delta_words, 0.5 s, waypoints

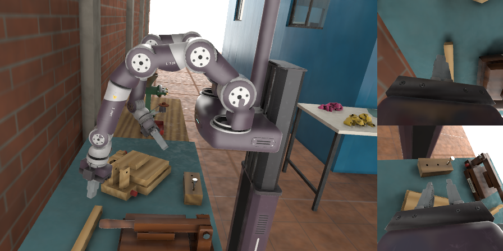R -52 515 1094, 65 60 -47, -12 -53 -84, 33. L -272 590 816, -15 99 0, 94 14 -32, 0. Base. Camera 683, 4 35 94, 99 -10 0

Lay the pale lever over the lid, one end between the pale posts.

R right 76 down 12 near 70 tipaway 3 cw 22 tipright 32 L right 18 down 30 near 41 tipaway 2 ccw 17 tipright 9 B500500500
